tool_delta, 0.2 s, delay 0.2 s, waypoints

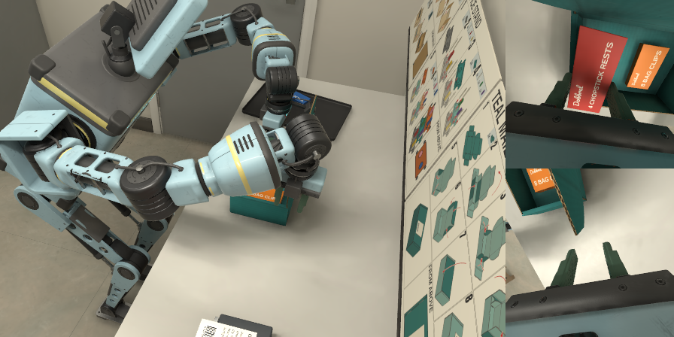R 112 710 656, -6 99 13, 96 9 -28, 42. L 96 788 960, -1 100 1, -37 1 -93, 54. Base. Camera 893, 3 68 73, 100 -4 0

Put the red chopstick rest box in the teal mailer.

R500500500501500501500 L505540503500501491492 B500501500
